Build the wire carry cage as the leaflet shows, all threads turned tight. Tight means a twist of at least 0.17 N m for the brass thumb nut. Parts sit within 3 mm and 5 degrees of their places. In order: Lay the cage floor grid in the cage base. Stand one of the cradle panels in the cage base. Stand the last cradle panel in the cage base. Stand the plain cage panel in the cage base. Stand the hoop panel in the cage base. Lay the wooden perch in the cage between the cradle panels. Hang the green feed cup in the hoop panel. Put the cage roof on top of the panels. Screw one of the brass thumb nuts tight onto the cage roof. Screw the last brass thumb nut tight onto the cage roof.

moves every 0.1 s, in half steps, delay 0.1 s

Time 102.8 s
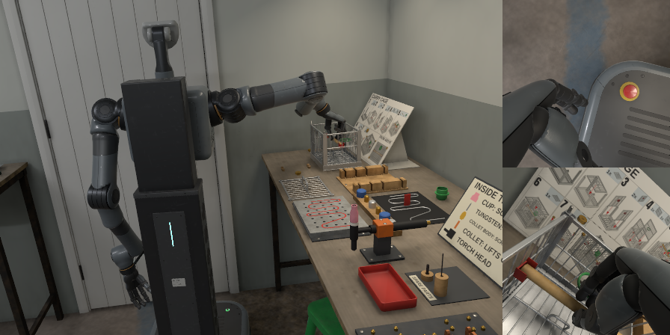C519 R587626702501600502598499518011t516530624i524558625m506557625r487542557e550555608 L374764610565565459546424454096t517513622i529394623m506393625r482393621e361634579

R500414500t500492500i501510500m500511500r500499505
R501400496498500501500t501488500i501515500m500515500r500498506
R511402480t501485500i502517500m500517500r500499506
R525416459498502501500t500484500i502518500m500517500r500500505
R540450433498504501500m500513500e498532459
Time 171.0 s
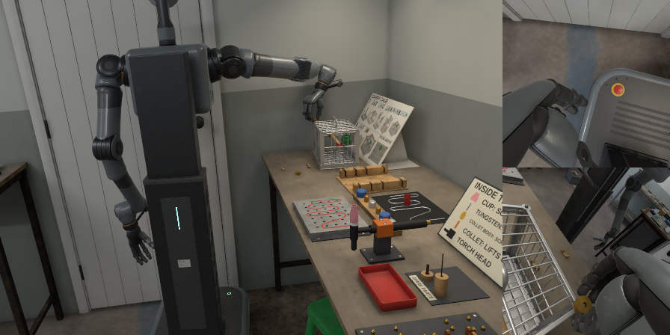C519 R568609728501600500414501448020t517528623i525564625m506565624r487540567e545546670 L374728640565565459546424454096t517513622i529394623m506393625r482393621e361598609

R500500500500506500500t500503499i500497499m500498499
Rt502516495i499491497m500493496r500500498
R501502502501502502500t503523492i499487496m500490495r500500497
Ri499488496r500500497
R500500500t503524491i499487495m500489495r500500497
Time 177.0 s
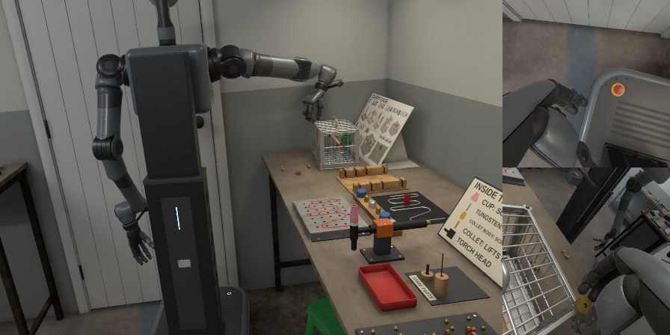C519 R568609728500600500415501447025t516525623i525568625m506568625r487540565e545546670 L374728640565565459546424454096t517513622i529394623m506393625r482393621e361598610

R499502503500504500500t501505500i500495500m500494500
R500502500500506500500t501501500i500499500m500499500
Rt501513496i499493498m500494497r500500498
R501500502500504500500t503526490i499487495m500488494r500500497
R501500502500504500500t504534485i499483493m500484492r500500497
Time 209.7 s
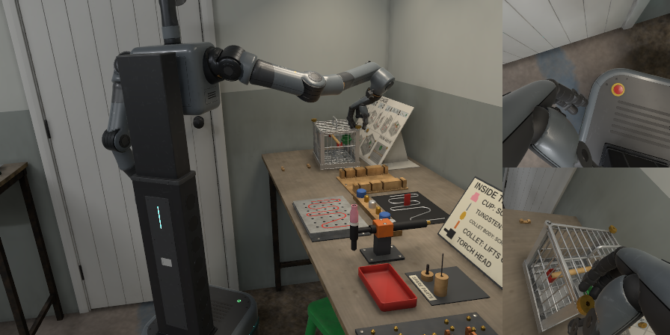C519 R608609677501600500435500576036t517519624i526572625m506572624r487540566e550557619 L385728659542565436523424439096t517513622i529394623m506393625r482393621e361598638

R501500502
R499498503
R492498509500498500500
R487496512
R480498510501498502500
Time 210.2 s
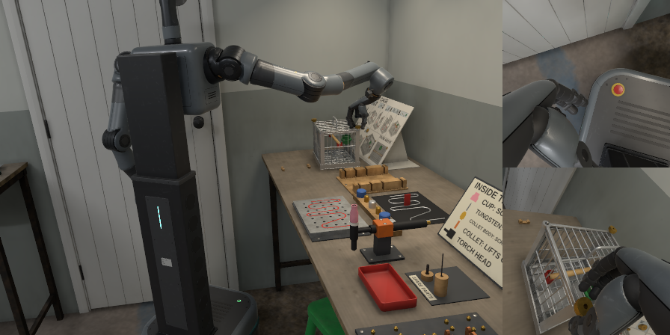C519 R607609679501600500435501576034t517521624i526572625m506572624r487540566e550557620 L385728659542565436523424439096t517513622i529394623m506393625r482393621e361598638

R474498504
R471500509t500504499
R472498517t500507499
R480498529t500509499
R492498536t499510499
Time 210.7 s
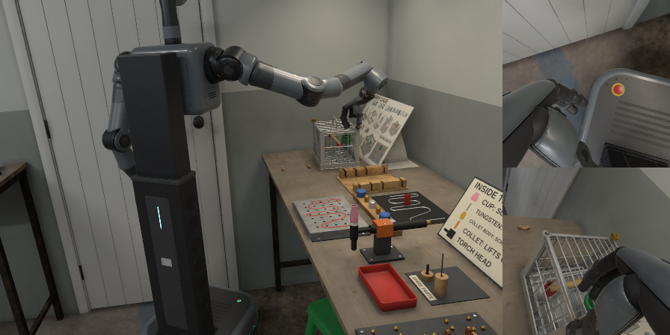C519 R601609681500600500435500576039t520516624i526572625m506572624r487540566e548560615 L385728659542565436523425439096t517513622i529394623m506393625r482393621e361598638

R507498537t497510499
R521500533t494509498
R531500518t492503499
R530502497t496498500
R525498480t500495501
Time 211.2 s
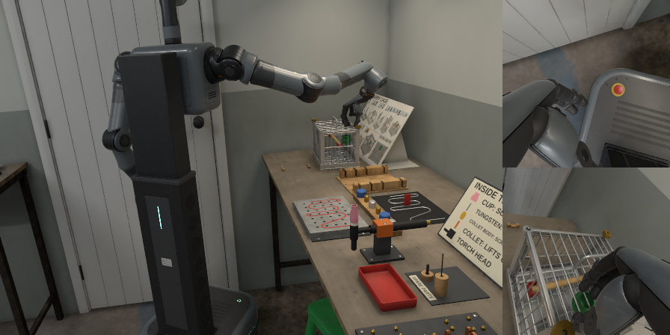C519 R604609688500600500434500575028t516527623i526572625m506572624r487540566e549558624 L385728659542565436524424439096t517513622i529394623m506393625r482393621e361598637

R516496470t501495501
R504498465t502493501 L500500500
R494502466
R480502470t507494501
R469500480500502500500t509499501e495514445
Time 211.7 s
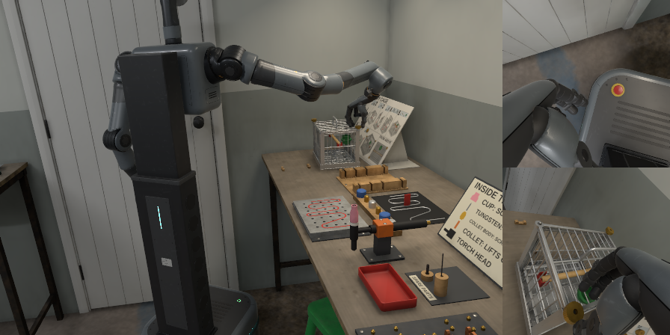C519 R607609681500600500434500575037t512518623i526572625m506572624r487540566e550557623 L385728659542565436524424439096t517513622i529394623m506393625r482393621e361598638

R466498500t508503501e495510458
R470498520t504504500
R484500530t499503500
R496502535t497503499 L500500500
R509500531t495503499
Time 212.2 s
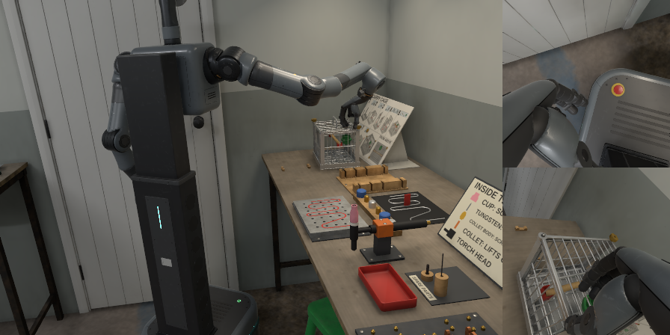C519 R600609684500600500435500576035t524520624i526572625m506572624r487540566e549559616 L385728659542565436523424439096t517513622i529394623m506393625r482393621e361598637

R520500525
R529500514t492499500
R533504498t493496500
R528502481t495495501
R518500471 L500498500
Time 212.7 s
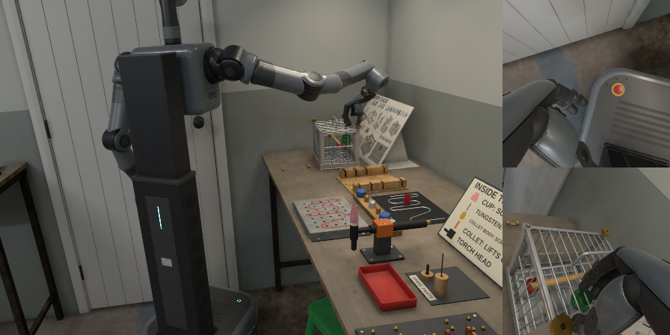C519 R606609686500600501435500576031t514524623i526572625m506572624r487540566e550556626 L385728659542564436524424439096t517513622i529394623m506393625r482393621e361598637

R504498465t500495501
R492500467t502496500 L500500500
R480500477t504498500
R472498490t506501500
R468498506t505503500
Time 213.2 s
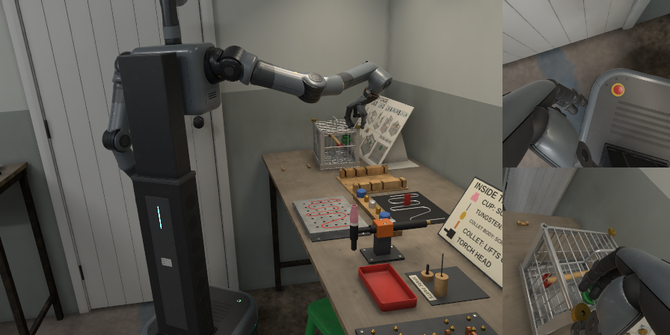C519 R604609679501600500435500576039t514516624i526572625m506572624r487540566e549558616 L385728659542565436523424439096t517513622i529394623m506393625r482393621e361598637

R472500519t504505500
R482500529t502508500
R492500536t500509499 L498500501
R507500536t497510499
R520500531t495508499
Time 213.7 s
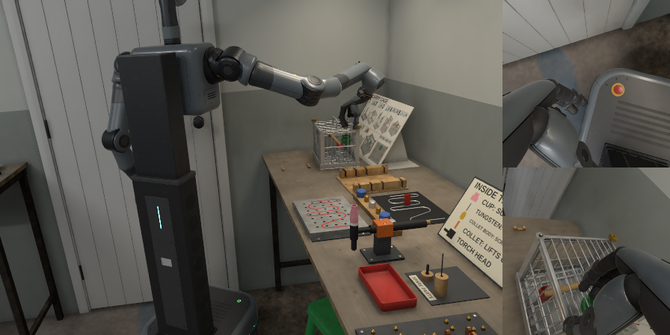C519 R600609684500600500435500576033t525522624i526572625m506572624r487540566e549559618 L385728659542565436523424439096t517513622i529394623m506393625r482393621e361598637

R534500523t491504499
R540502507t493499500
R537500484t497497500 L502500499
R529496466t500496501
R511496455
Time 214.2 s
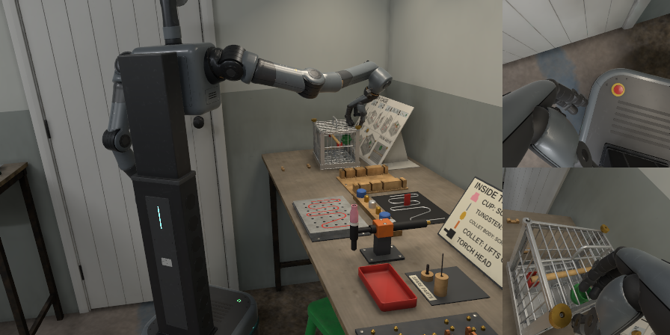C519 R609609685500600501435499576031t516524623i526572625m506572624r487540566e550554629 L385728659542565436524424439096t517513622i529394623m506393625r482393621e361598637

R494500454 L500500500
R491502469t501499500
R496500489
hold
hold
